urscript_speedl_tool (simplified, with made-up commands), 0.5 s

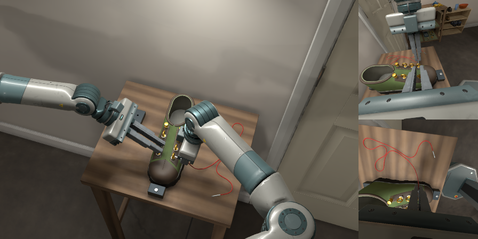R 26 1185 592, -14 99 5, -33 0 -95, 3. L -54 1154 619, 76 60 -24, -30 0 -95, 14. Base. Camera 1279, 1 85 53, 100 -1 0

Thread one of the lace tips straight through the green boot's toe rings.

right: speedl(in_tool([-0.030, 0.000, 0.003, -0.01, -0.19, -0.05]), a=5)
right: rq_move(255)
left: speedl(in_tool([-0.001, 0.001, 0.058, 0.00, 0.00, 0.00]), a=5)
left: rq_move(228)
set_base([0.000, 0.000, 0.000])
